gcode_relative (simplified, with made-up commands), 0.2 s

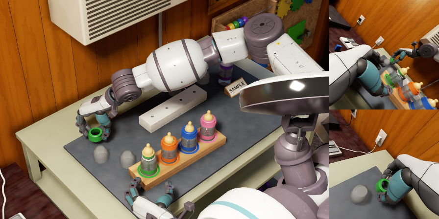R 875 10 64, 0 1 -100, 89 45 0, 45, tips 22 23 153, 30 89 155, 6 89 154. L 552 31 90, 67 -71 -22, -73 -68 1, 69, tips 21 -13 154, 30 -102 154, 6 -103 155. Base. Camera -217 691 1269, 56 -51 -66, -67 -74 1

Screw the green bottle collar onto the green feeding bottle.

T1 G91 G1 X-31.5 Y-5.3 Z32.1 A0.0 B0.0 C0.0 S30.3
T2 G91 G1 X36.6 Y-12.1 Z-4.3 A0.0 B0.0 C-3.5 S69.5
